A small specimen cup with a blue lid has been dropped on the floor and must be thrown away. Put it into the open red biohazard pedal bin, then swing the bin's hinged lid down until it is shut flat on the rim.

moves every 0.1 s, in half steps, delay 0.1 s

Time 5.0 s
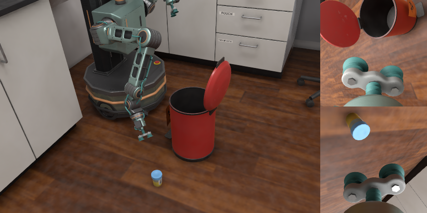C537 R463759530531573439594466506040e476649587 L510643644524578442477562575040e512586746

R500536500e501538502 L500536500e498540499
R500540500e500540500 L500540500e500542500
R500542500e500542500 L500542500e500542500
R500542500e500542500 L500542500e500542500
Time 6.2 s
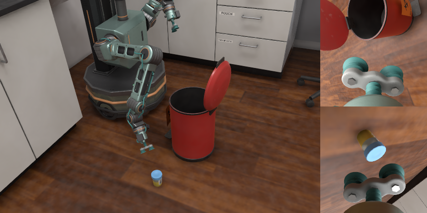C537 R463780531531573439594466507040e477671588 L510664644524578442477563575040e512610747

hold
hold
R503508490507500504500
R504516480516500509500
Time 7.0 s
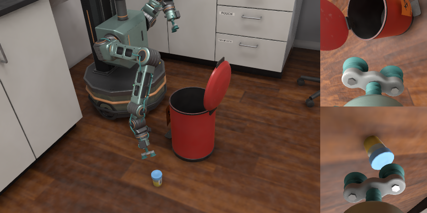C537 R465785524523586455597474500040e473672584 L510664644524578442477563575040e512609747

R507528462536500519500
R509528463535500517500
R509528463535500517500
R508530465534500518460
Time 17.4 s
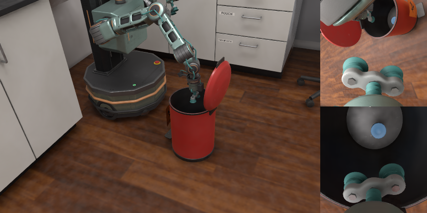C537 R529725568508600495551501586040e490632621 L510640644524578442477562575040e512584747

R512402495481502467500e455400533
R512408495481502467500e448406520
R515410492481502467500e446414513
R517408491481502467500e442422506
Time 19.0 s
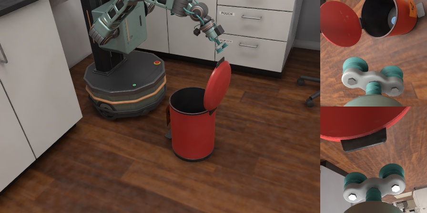C537 R561652549551579467558497582040e467600616 L510639644524578442477563575040e512585747

R564542454
R538570471
R518572489496502499500
R502556501493504502500
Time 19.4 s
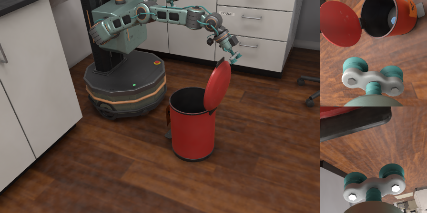C537 R572662540551579467558497581040e477622602 L510640644524578442477563575040e512585747

R481530515493504502500
R459508527
R436496546e465406556
R420496558
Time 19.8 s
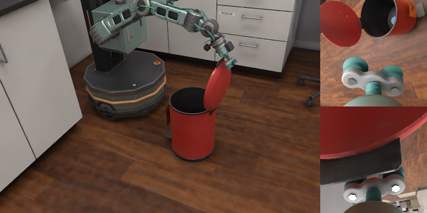C537 R566668544550578463560500580040e477616609 L510640644524578442477562575040e512585747

R410500565
R407506566
R412516564
R412526564
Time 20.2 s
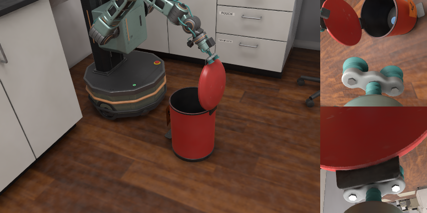C537 R548668558550578463559500580040e467597623 L510640644524578442477562575040e512585747

R417540561
R423552556
R431568550503500505500e483486516
R438582546e492496498
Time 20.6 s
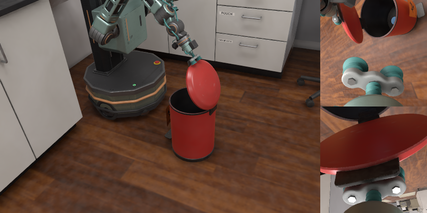C537 R530677571550578463559501580040e460588634 L510639644524578442477562575040e512585747

R447590539503500503500
R455596533503500503500
R465602525503500505500
R473604519e542540458
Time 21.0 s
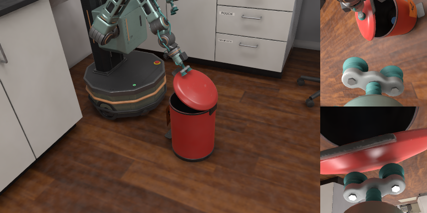C537 R519699579548580464559501581040e464592632 L510639644524578442477563575040e512585747

R478602517503500503500e541546447
R482594511e543552459
R487576509e540548476
R492552506499500502500e529536486
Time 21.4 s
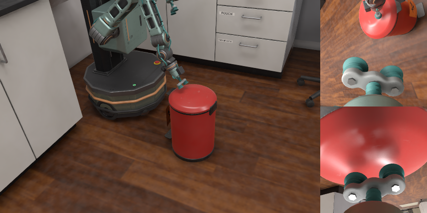C537 R515717582546582466559500581040e470600624 L510640644524578442477563575040e512584747

R497526503
hold
hold
hold
R498482501
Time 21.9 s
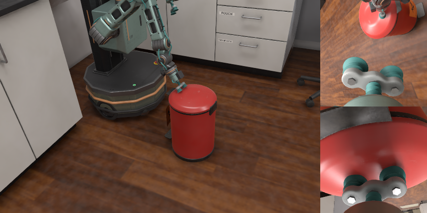C537 R515722582546582465559501581040e474604622 L510640644524578442477563575040e512584747

R493458504
R490430505
R488414507
R488408507
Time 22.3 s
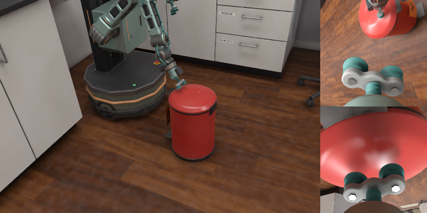C537 R513714583546582465559501581040e469598625 L510640644524578442477562575040e512584747

R487410509
R489426507
R493448504
R498474501
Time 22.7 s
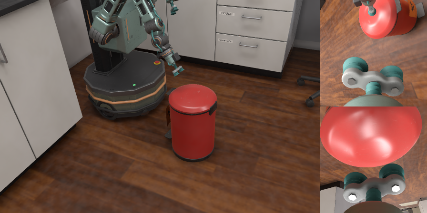C537 R511696585546582465559501581040e456586633 L510639644524578442477563575040e512584747

R498492499
hold
R500500500
hold
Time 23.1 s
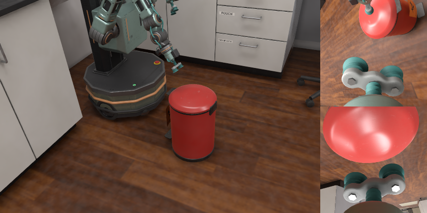C537 R510692585546582465559501581040e453584634 L510640644524578442477563575040e512584747

hold
hold
hold
hold
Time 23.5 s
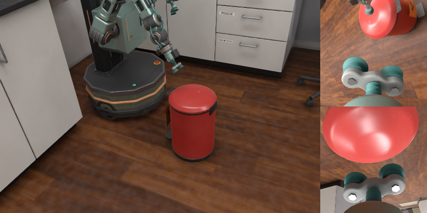C537 R510692585546582465559501581040e453584634 L510640644524578442477563575040e512584747

hold
hold
hold
hold
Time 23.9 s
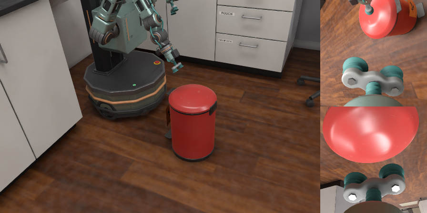C537 R510692585546582465559501581040e453584634 L510640644524578442477563575040e512584747

done
